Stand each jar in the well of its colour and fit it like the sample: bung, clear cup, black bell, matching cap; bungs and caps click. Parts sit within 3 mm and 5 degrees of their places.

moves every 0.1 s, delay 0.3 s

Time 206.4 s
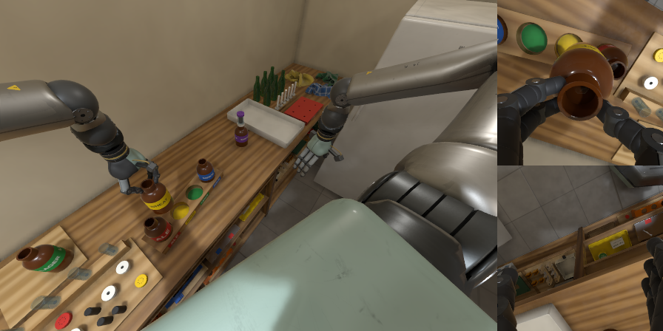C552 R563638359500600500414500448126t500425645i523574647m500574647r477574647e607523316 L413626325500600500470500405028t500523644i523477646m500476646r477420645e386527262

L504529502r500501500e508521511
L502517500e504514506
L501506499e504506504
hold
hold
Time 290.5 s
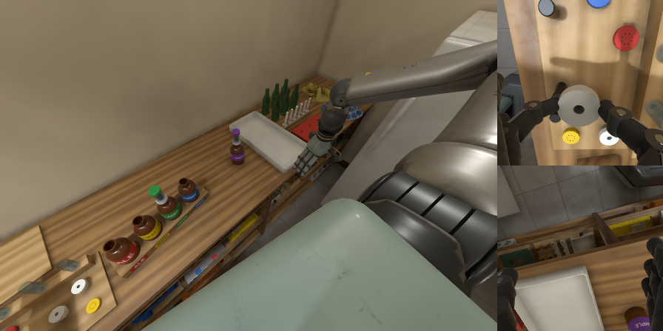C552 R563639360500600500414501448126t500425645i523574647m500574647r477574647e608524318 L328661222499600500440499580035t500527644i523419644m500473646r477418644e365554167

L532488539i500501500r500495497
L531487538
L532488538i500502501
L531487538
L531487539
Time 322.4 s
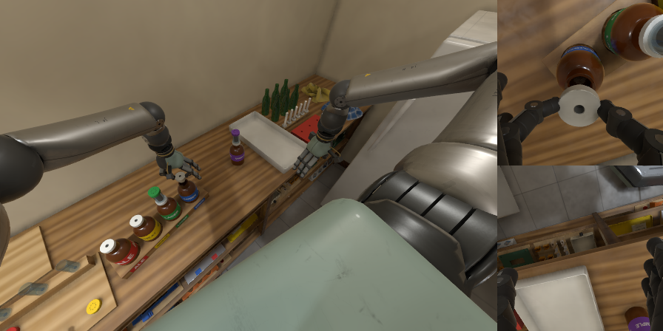C552 R563640359500600500414500448126t500425645i523574647m500574647r477574647e607524317 L426647348500600500402500479033t500526644i523421645m500475646r477421645e408546281

L499515497
L499512498
L500507498
hold
hold
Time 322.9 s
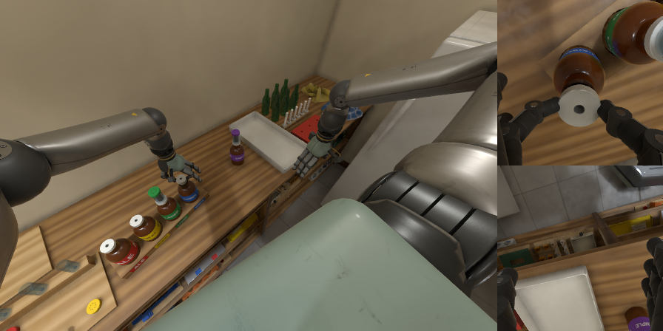C552 R563640359500600500414500448126t500425645i523574647m500574647r477574647e607524317 L425653348500600500402500479033t500526644i523421645m500475646r477421645e409549281

hold
L499506498
L499513498
L500515498
L500513498
L499514498
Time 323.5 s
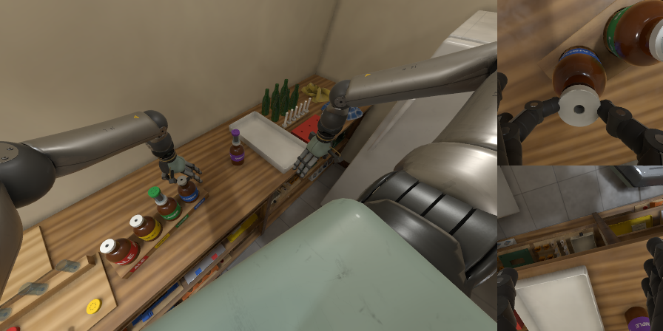C552 R563640359500600500414500448126t500425645i523574647m500574647r477574647e607524317 L425656348500600500402500479033t500526644i523421645m500475646r477421645e409552282

L499512498
L499505498
L499499497
L499498497
hold
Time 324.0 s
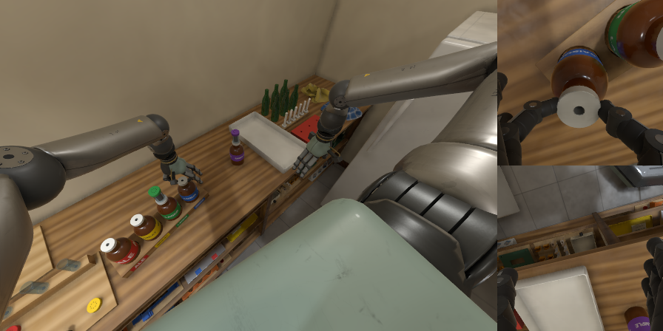C552 R563640360500600501415501448126t500425645i523574647m500574647r477574647e606525319 L425657350500600501402500479033t500525643i523421645m500474645r477421645e409553283

hold
Lt500467484i500501500m500549471r500501500
Lt500488496m500520494
L500499498t500500499i500499500m500500501r500499500
Lt500501500i500499500r500499500
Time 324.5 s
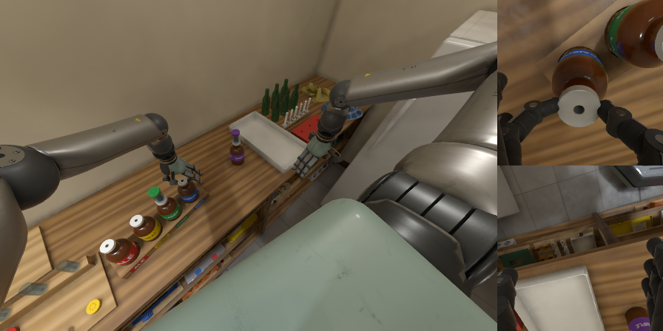C552 R563640359500600500414500448126t500425645i523574647m500574647r477574647e607524317 L425656348501600500402501479033t500525643i523421645m500475645r477421645e409552281

Lm500500501
Lm500500499
Lt500502500m500498499
Lt500506500i500492496m500494499r500492496
Lt500509501i500486492m500493500r500486492
Lt500507501i500483489m500495501r500482488
Lt500504501i500485489r500485489
Li500489492r500489492
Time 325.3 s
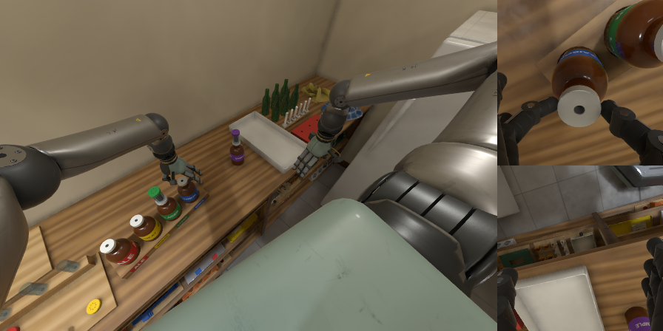C552 R563640359500600500414500448126t500425645i523574647m500574647r477574647e607524317 L425656348500600500402500479044t500531644i523418643m500469646r477418643e409552282

L499498498i500493494r500493495
L499490497i500496497
L498480496r500499499
L493471492
L486465487
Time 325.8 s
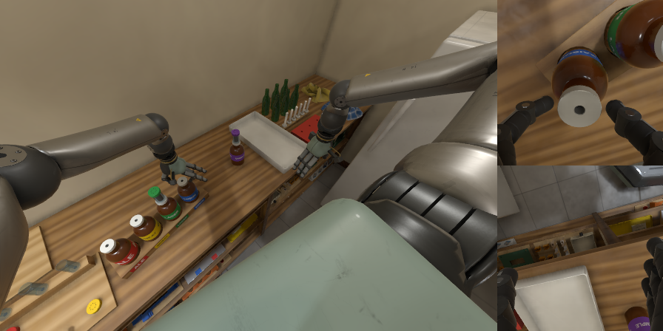C552 R563640359500600500414500448126t500425645i523574647m500574647r477574647e607524317 L425656348500600500402500479053t500536645i523399631m500465647r477399630e409552282

L478463480r500498498
L473463474
L469465471
L467470470
L464479468e473482472
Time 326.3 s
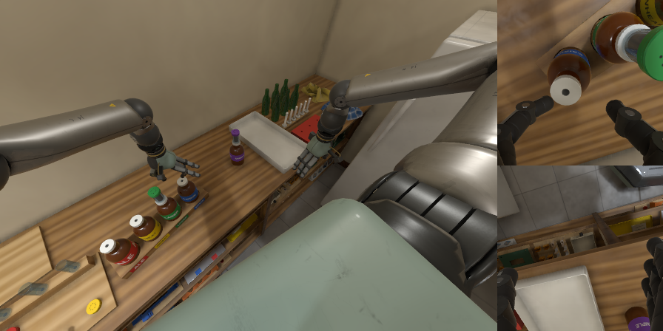C552 R563640359500600500414500448126t500425645i523574647m500574647r477574647e607524317 L419641343500600501402500479054t500536645i523398629m500465647r477399631e399541276

L461487466
L460494464499500500500
L460500464
L459505464
L458508464
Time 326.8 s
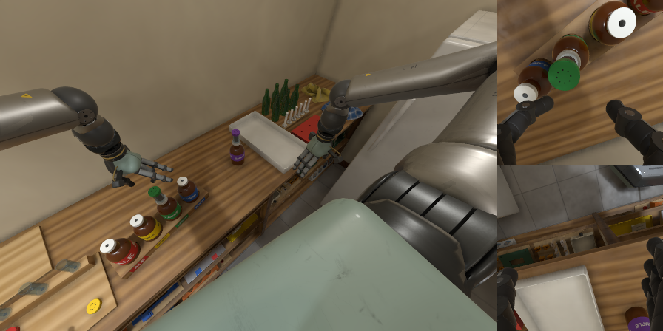C552 R563640360500600500414500448126t500425645i523574647m500574647r477574647e607524317 L401627328500600501402500479054t500536645i523398629m500465647r477399631e381530259

L460512465e482503470
L461515465
L462516466
L462518466
L462518467
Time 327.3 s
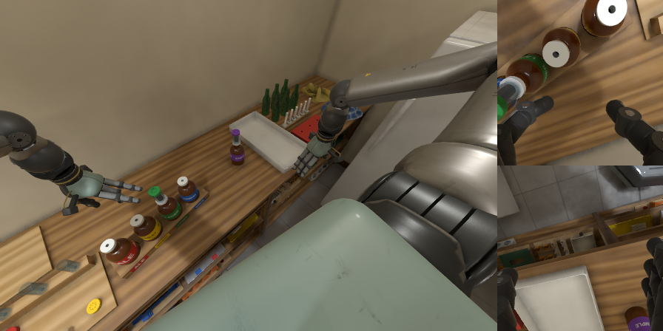C552 R563640360500600500415500448126t500425645i523574647m500574647r477574647e608524317 L379630309500600500402500479054t500536645i523398629m500465647r477399631e368531240

L462517467
L462518466
L463521467
L466526470
L469531473e496524488
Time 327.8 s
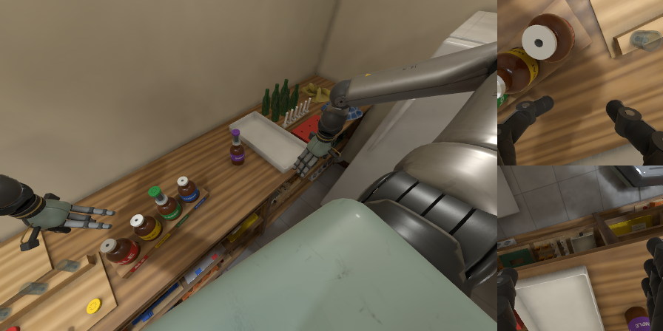C552 R563640360500600500415500448126t500425645i523574647m500574647r477574647e608524317 L358640292500600500402500479054t500536645i523398629m500465647r477399631e361536224

L473534476e496528489
L477532479
L481526483
L487519488
L494509494
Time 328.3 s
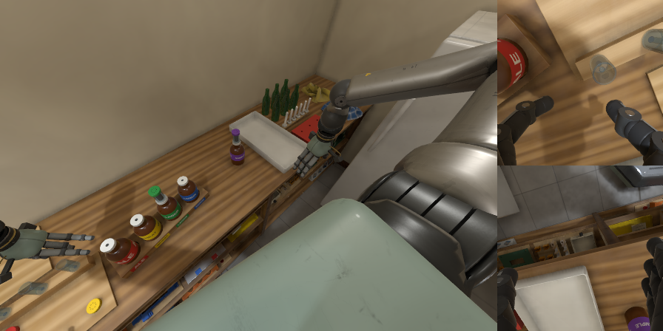C552 R563640360500600500414500448126t500425645i523574647m500574647r477574647e608524318 L340655277500600500402500479053t500536645i523398629m500465647r477399631e358547214

hold
hold
hold
hold
hold
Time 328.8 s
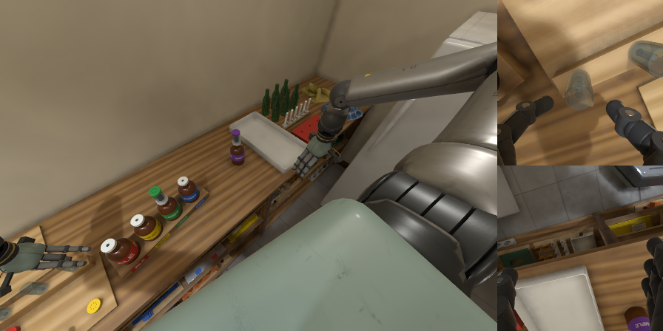C552 R564640360500600500414501448126t500425645i523574647m500574647r477574647e608525318 L333665271500600500402500479053t500536645i523398629m500465647r477399631e358552213

L501499500
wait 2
L501500499
hold
Lt500498500m500502500r500498498
L500506499t500495500m500505500
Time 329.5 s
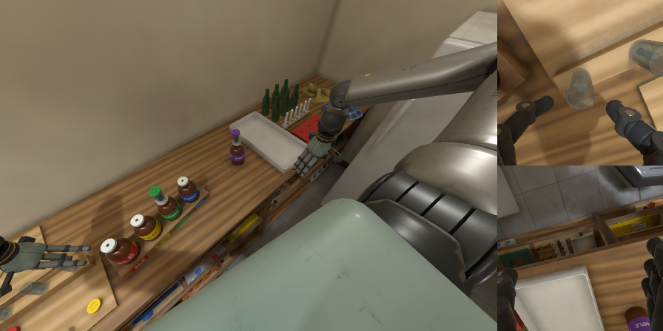C552 R563640360500600500414501448126t500425645i523574647m500574647r477574647e608525318 L334664272500600500402500479053t500536645i523398629m500465647r477399631e358552213

L500513498
L501516498t500495500m500505500
L501514499t500495500m500505500
L500509499t500495500m500505500
Lt500495500m500505500
Lt500495500m500505500
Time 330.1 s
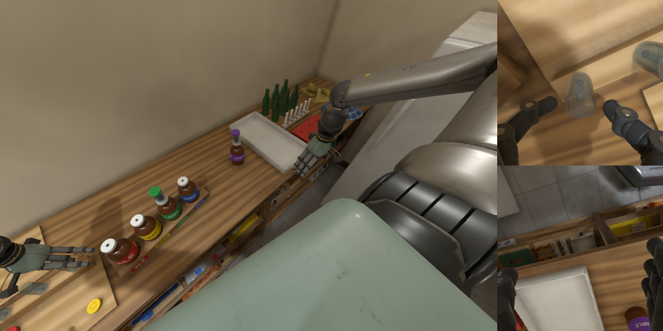C552 R563640360500600500414501448126t500425645i523574647m500574647r477574647e608525318 L334670272500600500402500479044t500532645i523398629m500470647r477400631e358555215

Lt500495500m500505500
Lt500495500m500505500
Lt500499500m500503499
Lt500495498i500501501m500509497r500499499
L501497499t500491497i500505504m500515495r500503502
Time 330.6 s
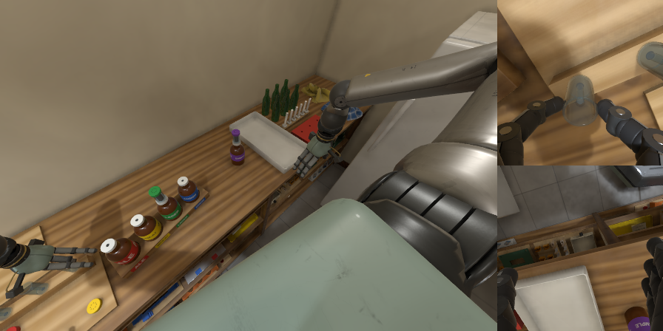C552 R563640360500600500414501448126t500425645i523574647m500574647r477574647e608525318 L334672272500600500402500479032t500526645i523398629m500476647r477400631e358556216

L501488499t500489496i500508506m500517494r500506505
L501479499t500489497i500507506r500507505
L500475499i500506505r500505503
L501475500i500507505r500504503
L503476507r500506504
L506477516r500507504e502489513
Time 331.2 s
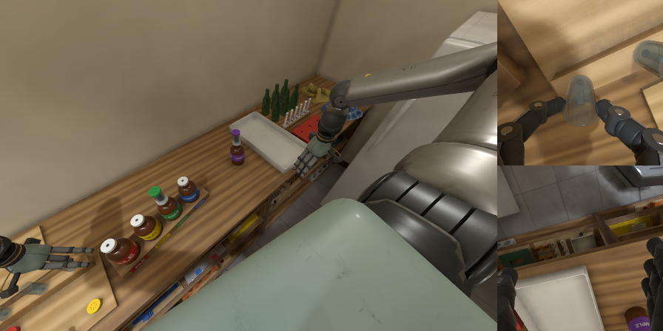C552 R564640360500600500414501448126t500425645i523574647m500574647r477574647e608525317 L334666272500600500402500479029t500525644i523404635m500478646r477408638e358552213

L511478529i500505503r500503502e504489525
L515479541i500505503r500502501e507491536
L519482544i500505503r500502501
L521481545r500502501
L524482543
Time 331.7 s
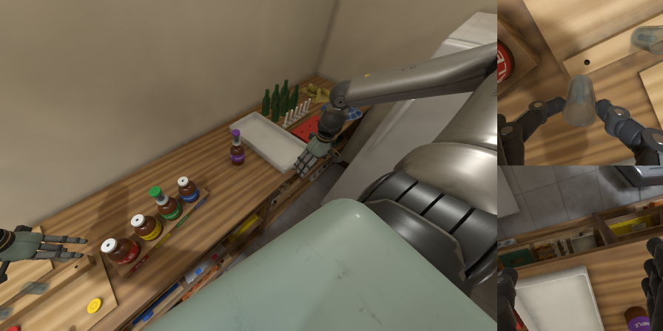C552 R563640360500600500414501448126t500425645i523574647m500574647r477574647e608525318 L337654281500600500402500479029t500525645i523413641m500478646r477414642e359547221

L525482541i500502501r500502501
L527482541
L528483538
L532483537
L534482535e522493534
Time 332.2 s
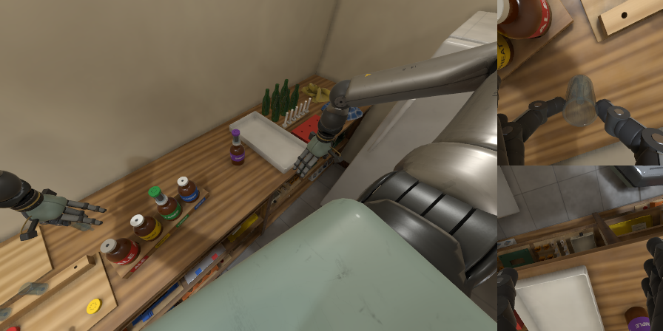C552 R564640360500600500414501448126t500425645i523574647m500574647r477574647e608525317 L349644305500600500402500479029t500524645i523417643m500478646r477417643e366544240

L535482534e524490533
L537482531
L539483528e526489529
L540484526e527489527
L542486524e527495526
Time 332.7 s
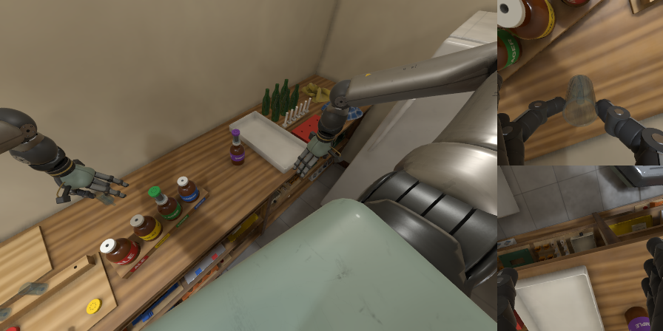C552 R563640360500600500414501448126t500425645i523574647m500574647r477574647e608524317 L365636324500600500402500479029t500524645i523417643m500478646r477418644e375540254

L545491521e528494524
L547494519e529493523
L548495517e528498521
L549497514e528501520
L549497512
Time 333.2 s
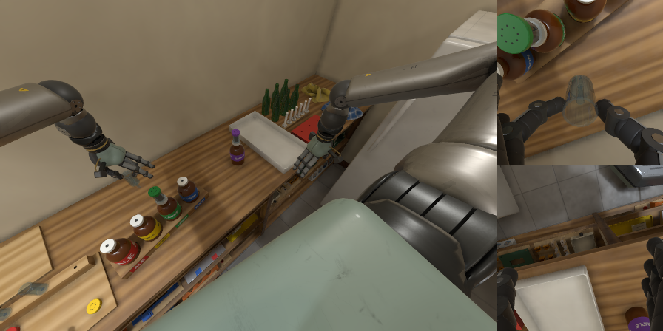C552 R563640360500600500414501448126t500425645i523574647m500574647r477574647e608524317 L389628339500600500402500479029t500524645i523417643m500478646r477418644e388535267

L546497509
L541500506e525497513
L533503503e522497511
L525505501
L513504500
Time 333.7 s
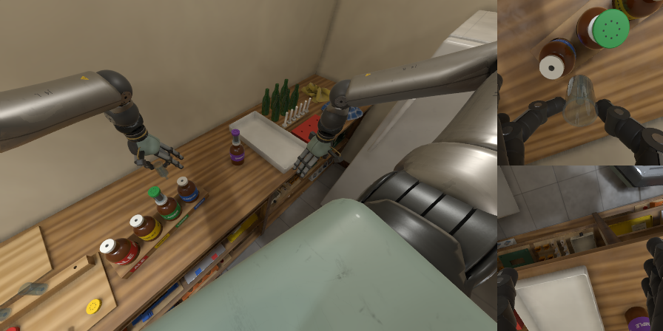C552 R563640359500600500414500448126t500425645i523574647m500574647r477574647e607524317 L415627347500600500402500479029t500524645i523417643m500478646r477418644e402534276

hold
hold
L499499497
L500500497
L499505497
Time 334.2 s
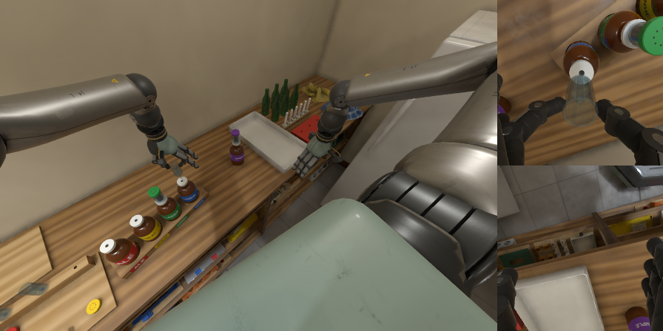C552 R563640359500600500414500448126t500425645i523574647m500574647r477574647e607524317 L426629349500600500402500479029t500524645i523417643m500478646r477418644e408534279

L498511496501500500500
L498511497
L499508498
L499504498
hold
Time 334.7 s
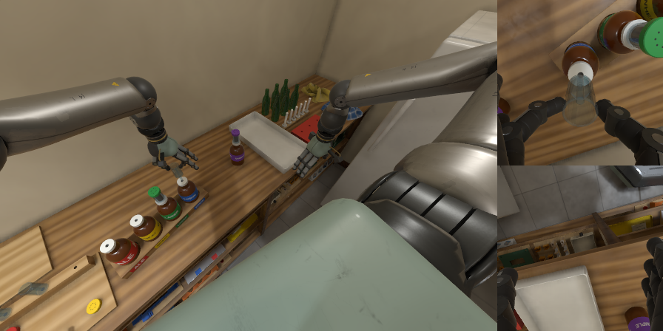C552 R563640359500600500414500448126t500425645i523574647m500574647r477574647e607524317 L426632348500600500402500479029t500524645i523417643m500478646r477418644e406536279

hold
hold
hold
L499499497
hold
L499499497
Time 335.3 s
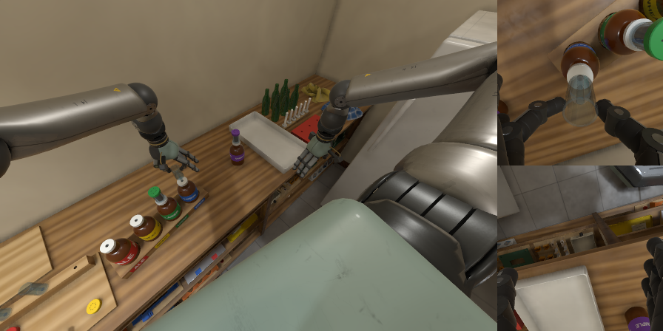C552 R563640359500600500414500448126t500425645i523574647m500574647r477574647e607524317 L426634348500600501402500479029t500524645i523417643m500478646r477418644e406537279

hold
hold
hold
L499511498t500495499m500508498
L499522498t500500499m500501500
L500520498t500501500m500499500
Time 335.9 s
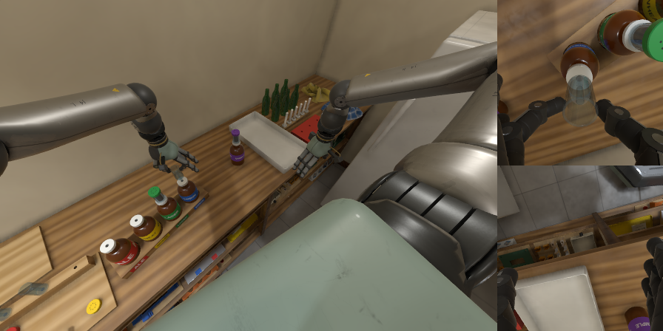C552 R563640359500600500414500448126t500425645i523574647m500574647r477574647e607524317 L425634348500600501402500479029t500524645i523417643m500478646r477418644e406537279

L500509499
L499495498t500501500m500499500
L498483496t500501500
L495477493t500505500i500499499m500495500r500499499
L491478489t500508500i500490494m500492500r500490493
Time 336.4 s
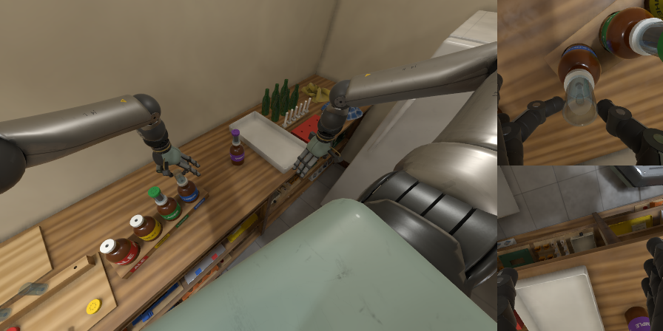C552 R563640359500600500414500448126t500425645i523574647m500574647r477574647e607524317 L425641348500600500402500479033t500526645i523418643m500476647r477418644e406541279

L481481482t500506500i500487492m500493500r500487492
L472484475t500504500i500484489r500485490e474485481
L465487469i500491493m500499500r500489492e468486475
L463491465i500494495r500492494e467490472
L460493463i500495496e468492470
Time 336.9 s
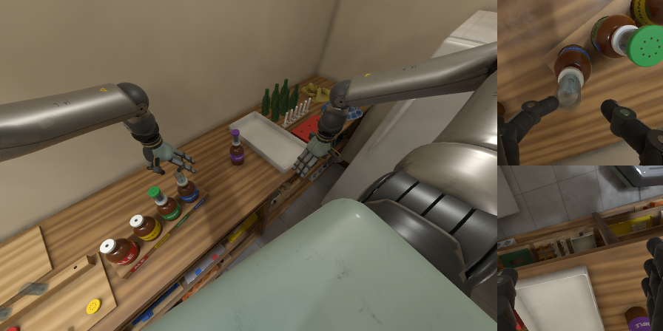C552 R563640359500600500414500448126t500425645i523574647m500574647r477574647e607524317 L419631342500600501402500479046t500532645i523408638m500469647r477408638e396533272

L460495464r500497497e471493469
L461498464
L461500465r500499499
L460504465i500499499
L461508465
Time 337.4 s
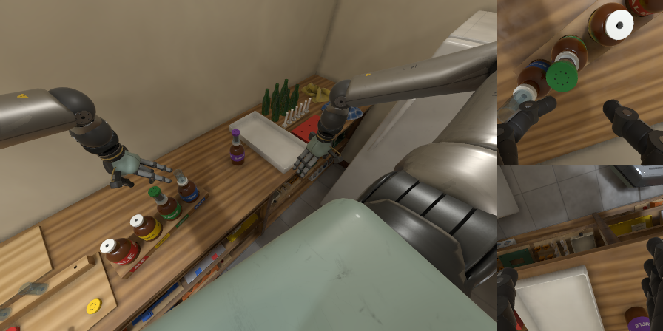C552 R563640360500600500415500448126t500425645i523574647m500574647r477574647e608524317 L400627327500600501402500479047t500533645i523398630m500468647r477399630e381528258

L462511466
L463515466e485506473
L463517467e487506474
L463517466
L463517466e487515472
